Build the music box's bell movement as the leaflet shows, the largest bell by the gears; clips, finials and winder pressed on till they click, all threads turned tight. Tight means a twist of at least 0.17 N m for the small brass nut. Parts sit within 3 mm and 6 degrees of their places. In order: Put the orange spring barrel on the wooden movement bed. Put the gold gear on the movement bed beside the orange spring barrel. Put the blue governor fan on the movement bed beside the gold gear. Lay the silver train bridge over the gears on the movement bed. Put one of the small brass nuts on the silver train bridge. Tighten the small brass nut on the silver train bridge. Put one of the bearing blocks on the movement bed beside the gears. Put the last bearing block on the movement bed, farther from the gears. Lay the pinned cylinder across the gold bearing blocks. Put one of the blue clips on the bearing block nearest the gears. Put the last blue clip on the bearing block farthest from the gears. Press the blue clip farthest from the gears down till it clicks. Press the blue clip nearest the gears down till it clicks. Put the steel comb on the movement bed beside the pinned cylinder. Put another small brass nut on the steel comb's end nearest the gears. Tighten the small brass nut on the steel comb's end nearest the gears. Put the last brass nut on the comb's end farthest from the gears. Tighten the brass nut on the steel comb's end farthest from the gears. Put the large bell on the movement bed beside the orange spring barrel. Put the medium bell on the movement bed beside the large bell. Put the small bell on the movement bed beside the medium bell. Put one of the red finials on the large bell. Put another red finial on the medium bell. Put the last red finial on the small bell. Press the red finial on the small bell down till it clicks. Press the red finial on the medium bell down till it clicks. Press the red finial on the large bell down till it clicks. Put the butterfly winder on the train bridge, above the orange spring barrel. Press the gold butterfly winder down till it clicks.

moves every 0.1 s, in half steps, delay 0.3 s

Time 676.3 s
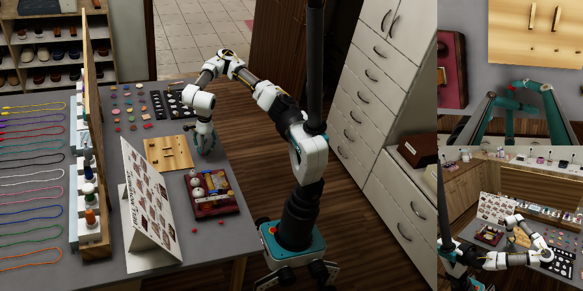C542 R500797566500600501520499598038t500554655i511504699m490504699e522725650

R502498499
hold
R502498499
Ri505503500m495503499
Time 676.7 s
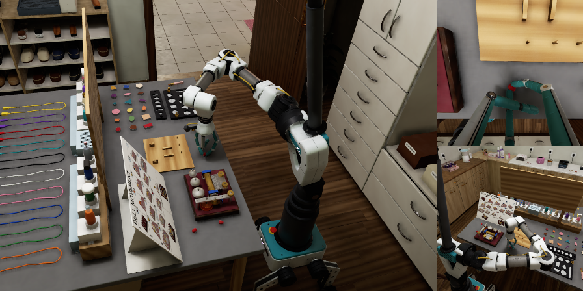C542 R500800568501600502523498597038t500554655i511504699m490504699e524727652

Ri504503499
Ri504503499
Ri506504500m493504500
Ri505504501m495504501
hold
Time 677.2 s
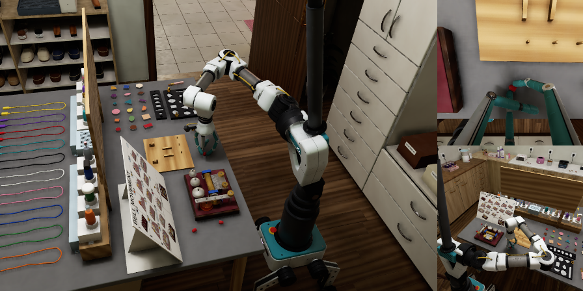C542 R500800568501600502523498597044t500554655i514506698m486507698e524727652

Ri501502501m499502501
Rm500501501
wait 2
R503484497504500500500
R502474495513500499500
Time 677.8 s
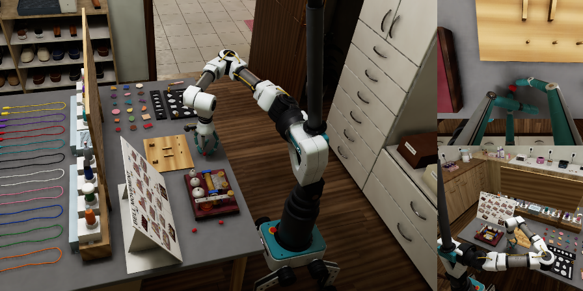C542 R500800568501600502523498597053t500554655i519511699m480511699e524727652

R500470489532500493500
R497478484550500490500e402450392
R497488477565500485500e383444354
R497494477571500483500e394432332
R500496478571500483500e413428322
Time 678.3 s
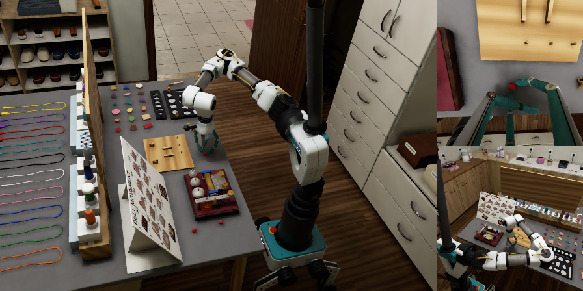C542 R500797568502600509523491597053t500554655i519511699m480511699e519725648

R499496483565500485500e438430329
R499498487554500490500e459448359
R499500492538500492500e475474400
R501500497523500497500
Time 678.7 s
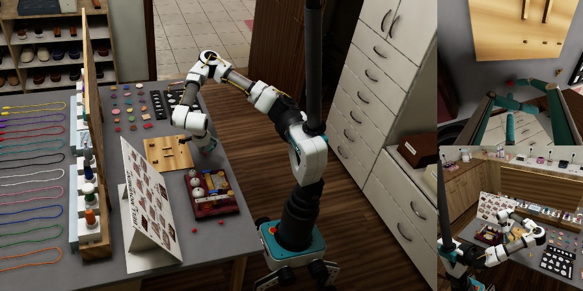C542 R500795567512588546520452585053t500554655i519511699m480511699e501713620

hold
R502498499
hold
hold
